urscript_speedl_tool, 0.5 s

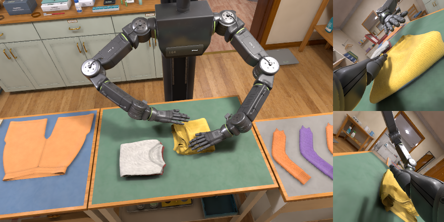R -5 859 641, 37 93 1, 93 -37 2, 24, tips 46 87 63, 22 118 85, 4 129 86, -14 121 82, -33 104 71. L 148 895 534, -27 96 -6, 93 27 23, 25, tips 46 -87 62, 22 -121 81, 4 -129 86, -15 -122 82, -34 -103 71. Base. Camera 1695, -3 77 64, 100 4 0

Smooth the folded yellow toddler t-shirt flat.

speedl(in_tool([0.000, 0.000, 0.000, 0.00, 0.00, 0.00]), a=5) # right
rq_move(181) # right
set_thumb([0.000, 0.000, 0.000]) # right
set_index([0.000, 0.000, 0.000]) # right
set_middle([0.000, 0.000, 0.000]) # right
set_ring([0.000, 0.000, 0.000]) # right
set_little([-0.002, -0.001, 0.003]) # right
speedl(in_tool([0.006, -0.048, 0.015, 0.00, 0.00, 0.00]), a=5) # left
rq_move(175) # left
set_thumb([0.000, 0.000, 0.000]) # left
set_index([0.000, 0.000, 0.000]) # left
set_middle([0.000, 0.000, 0.000]) # left
set_ring([0.000, 0.000, 0.000]) # left
set_little([0.000, 0.000, 0.000]) # left
set_base([0.000, 0.000, 0.000])
